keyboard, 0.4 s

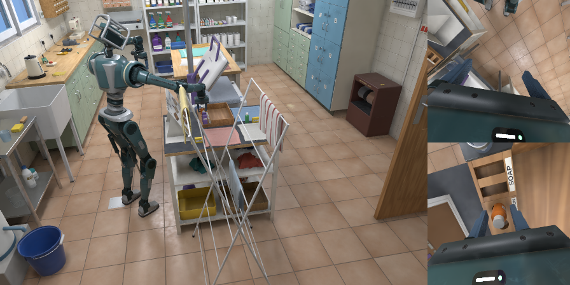R -140 1073 2248, -1 99 12, 99 -1 16, 48. L -609 750 2417, 0 100 0, -78 0 63, 110. Base. Camera 1134, -2 52 85, 100 4 0

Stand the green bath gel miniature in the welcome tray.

R> a1 r45
